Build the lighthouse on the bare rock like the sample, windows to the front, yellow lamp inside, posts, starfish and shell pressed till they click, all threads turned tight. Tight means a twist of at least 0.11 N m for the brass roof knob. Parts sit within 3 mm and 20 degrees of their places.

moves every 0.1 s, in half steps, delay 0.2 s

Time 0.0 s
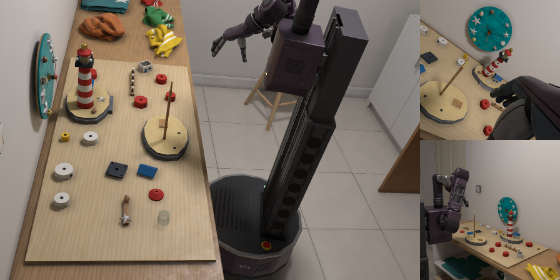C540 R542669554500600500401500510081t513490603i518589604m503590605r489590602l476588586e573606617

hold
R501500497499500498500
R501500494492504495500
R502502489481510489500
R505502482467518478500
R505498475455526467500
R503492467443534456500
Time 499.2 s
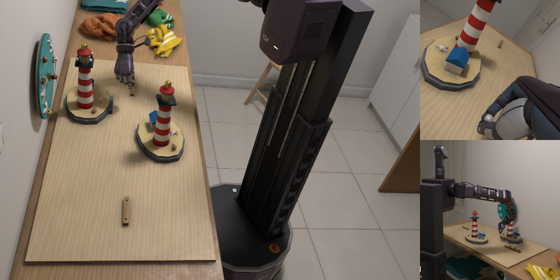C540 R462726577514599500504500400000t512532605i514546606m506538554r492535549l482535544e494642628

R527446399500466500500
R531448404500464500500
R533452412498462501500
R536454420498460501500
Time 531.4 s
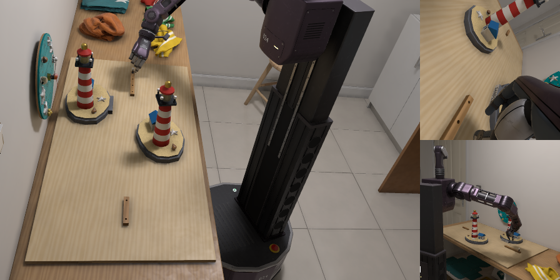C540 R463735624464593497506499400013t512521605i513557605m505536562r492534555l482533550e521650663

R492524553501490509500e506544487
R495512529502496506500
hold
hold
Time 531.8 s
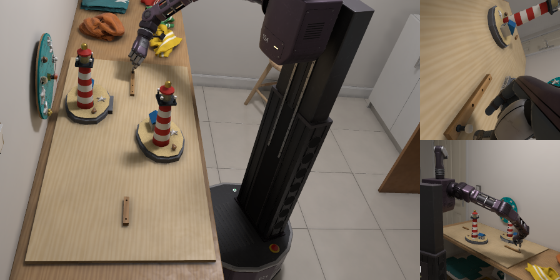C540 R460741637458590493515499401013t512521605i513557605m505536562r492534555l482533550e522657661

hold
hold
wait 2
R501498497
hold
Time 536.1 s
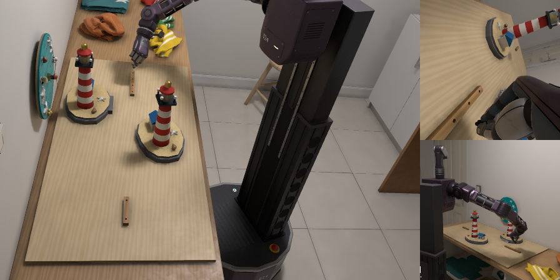C540 R462734625458590488527500404000t512530605i514544606m505538554r492534549l482534544e524656663

R525452395499472498500
R530450395499472498500
R535450396500472500500
R539448398498472501500
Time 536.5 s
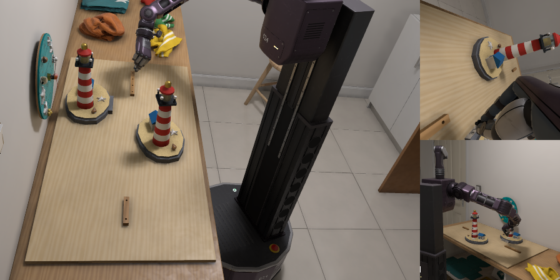C540 R467723602461590480547500412000t513530605i514544606m505538554r492535548l482535544e521654661

R544448402500472500500
R550450404499472498500e474504474
R555450405499470498500
R560450409500470500500
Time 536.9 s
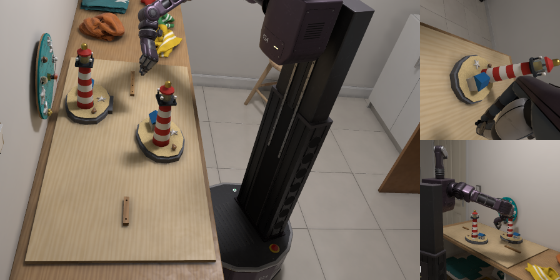C540 R474715585465590474561501421000t513530605i514544606m505538554r492535548l482535544e518654658

R565450413500472500500
R567450416499472498500
R570450417499472498500
R571452418500472500500
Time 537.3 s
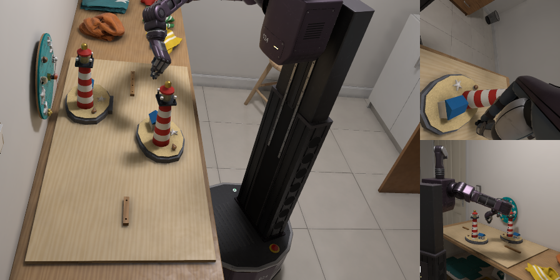C540 R488704565472590467577500436000t513530605i514544606m505538554r492535548l482535544e511657650

R567456423500474500500
R558464431500478500500e469508444
R537480440499484498500e470498450
R515498450e478504455
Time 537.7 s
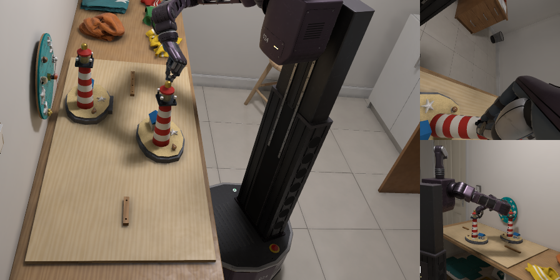C540 R500695550478590462587500450000t513530605i514544606m505538554r492535548l482535544e505660639

R497510459499496498500
R491514468
R493510478
hold
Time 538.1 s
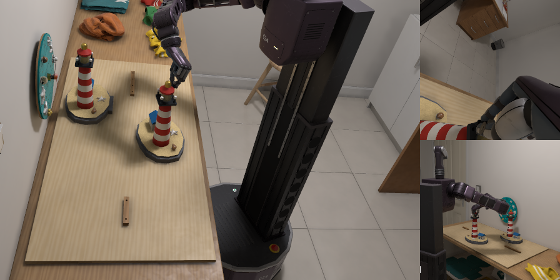C540 R502696542480590461589499454000t513530605i514544606m505538554r492535548l482535544e501661632

hold
hold
hold
hold
R501504494t503511497i501496498
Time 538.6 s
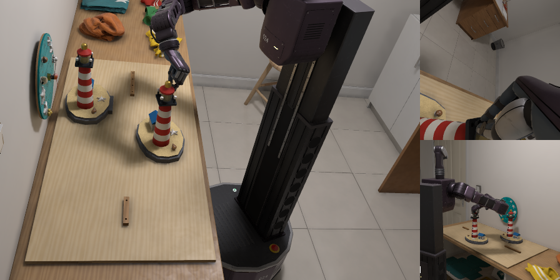C540 R501697540480590461589499454000t513530605i514544606m505538554r492535548l482535544e501662630

R499508491
R499510491
R500510496
R502510499t500507498i500497499
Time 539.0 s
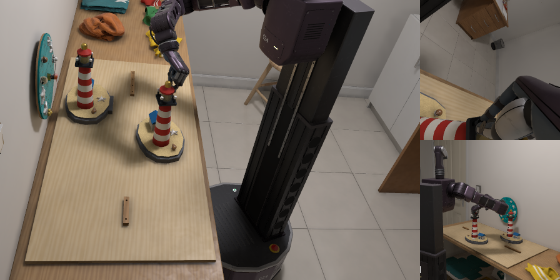C540 R500698539480590461589499454000t514530605i514544606m505538554r492535548l482535544e501663629

R502508499m500499501r500500501l500499501
Rm500499502r500500502
Rt501507498
Rl501500501
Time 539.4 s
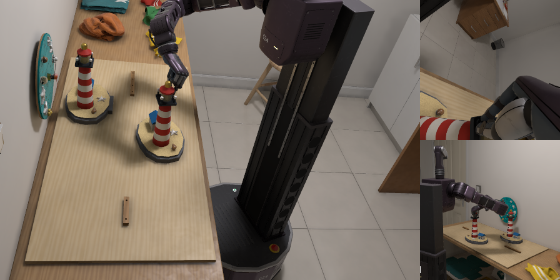C540 R500699539480590461589499454000t513530605i514544606m505537555r492535549l482534545e501663628

hold
hold
Rt500504499i500499500
Rt499500500i500501500l499500500
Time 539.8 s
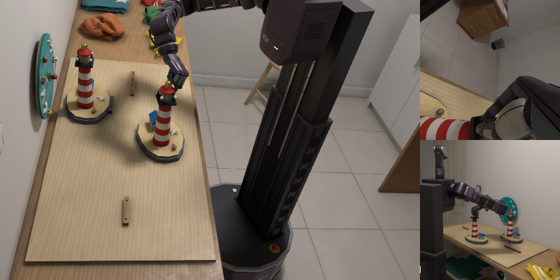C540 R500699539480590461589499454000t513530605i514544606m505537556r492535550l482534546e501663628

Rt500498500i500502501
Rt500496500i499504501
Rt500490499i498512499m500500502r500499501l501500501
Rt500492499i499511499m500500504r500499502l501499502
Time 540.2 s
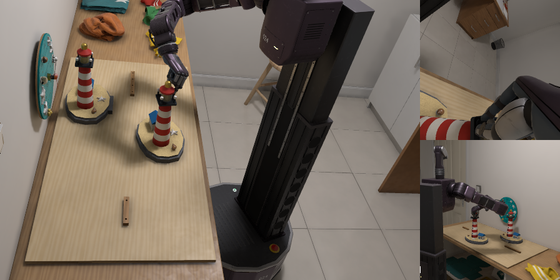C540 R500699539480590461589499454001t513528605i514547606m505537556r492535550l481534546e501663628

Rt500497500i500507499m500500502r500498503l501499502
Rm500500502l500499502
R504498502t500502500m500500502r500500502
R507496507l500500501
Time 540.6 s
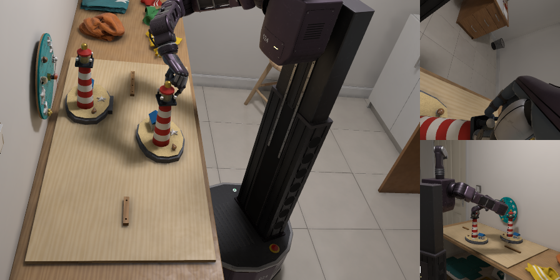C540 R500700539480590461589499454012t513521605i513556606m505537559r492533553l482533548e501663628

R513492516m500500502r500500501l500500501
R517486527r500500501l500500501
R518486529r500500501
R515488524
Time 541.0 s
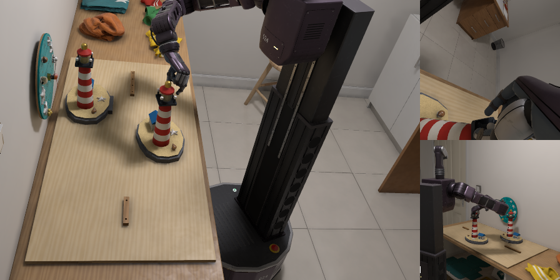C540 R502698542480590461589499454011t513523605i513556606m505536562r492533554l482533549e502662632

R510492515l501500501
hold
hold
hold
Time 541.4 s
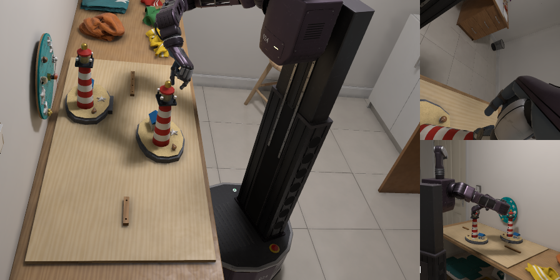C540 R504696546480590461589499454011t513523605i513556606m505536562r492534555l482533550e503661636

Rt503502500i499502500m500500501
Rt522511498i500518500m499500512r500499504l500500501
Rt538527488i502540493m498524539r498507528l500500511
Rt538542474i506553481m497568537r495542545l494518533
Rt518548464i508542480m499585512r492579527l485554531
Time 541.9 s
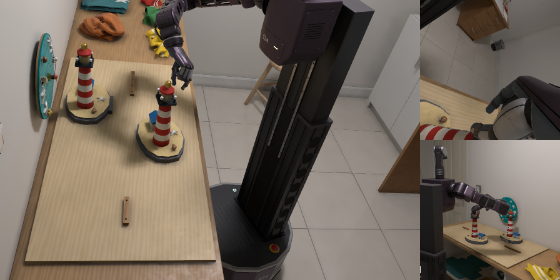C540 R504696546480590461589499454010t527528604i513567606m505536570r492533558l482532551e503661635

Rt497540468i508525482m500564488r494579498l482565511
Rt493522481r499548482l489551488
Rt495507494i501501499m501506495l497518490
Rt498495505i495482515m500484509r501496503l501506495
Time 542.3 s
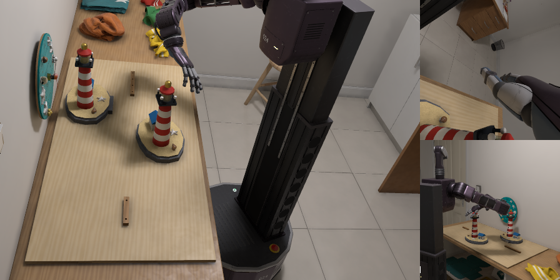C540 R504696546480590461589499454025t553583564i522618583m503623592r484617587l466595580e503661635

Rt494483511i491453525m500444512r503458517l502486509
Rt485472510i494432519m501420485r505424500l509450507
Rt475464501i498442506m502436464r506427467l514436484
Rt476470495i500468498m502470464r504459455l511453465
